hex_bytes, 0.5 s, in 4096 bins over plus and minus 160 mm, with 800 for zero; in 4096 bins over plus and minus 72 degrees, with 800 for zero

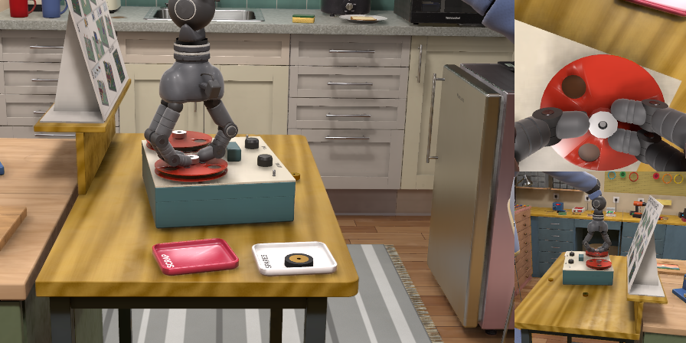R -102 413 1410, 0 100 0, -88 0 -47, 18, tips 0 -21 158, 15 19 160, -15 19 160. Base. Camera 512, 1 29 96, 100 -2 0

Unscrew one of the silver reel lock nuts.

7E280B7FB8057FE228FFD8008207F38007ED7F78007ED7F3800800800
